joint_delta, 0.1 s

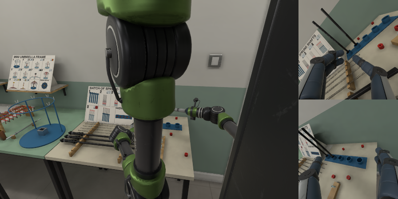R joints -21 20 72 80 -51 37, 696 137 908, 77 51 -39, 42 -86 -30, 126, tips 0 -75 146, 12 74 147, -12 74 147. L joints 38 -3 92 51 -73 -25, 574 398 830, 99 0 -16, -12 -65 -75, 20, tips 0 19 145, 12 -18 147, -12 -18 147. Torso joints 598. Base. Camera -180 155 1364, 89 21 -40, 22 -97 -2

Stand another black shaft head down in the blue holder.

R500500500499500501500t500500500i500500500m500500500 L535465580346426466501t500500500i500499500m500500500 B500500500
